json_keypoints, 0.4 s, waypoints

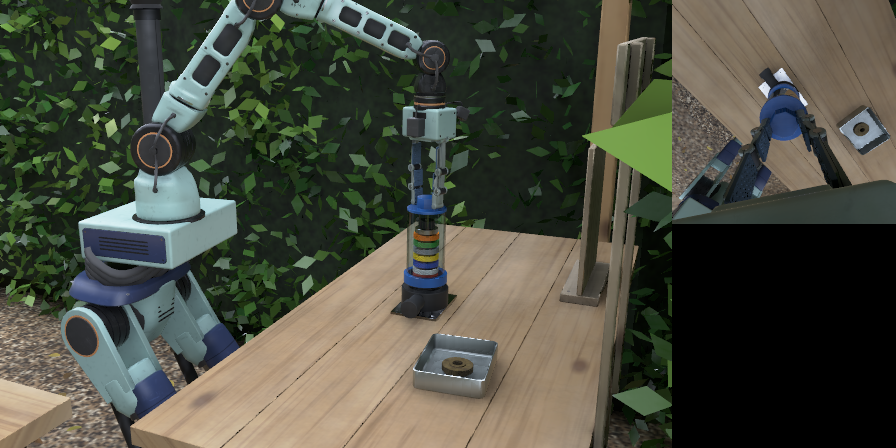R 535 186 1003, 0 0 -100, 89 -45 0, 42. Base. Camera 877 -1241 1344, -34 90 -26, 94 35 -1
{"arm": {"points": [534.6, 186.3, 1123.0, 506.8, 199.9, 1003.0, 562.2, 171.6, 1003.1]}, "base": [0.0, 0.0, 0.000]}

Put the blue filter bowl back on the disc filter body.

{"arm": {"points": [537.1, 186.1, 1117.3, 532.2, 212.1, 997.3, 539.9, 159.5, 997.3]}, "base": [0.3, 0.3, 0.000]}
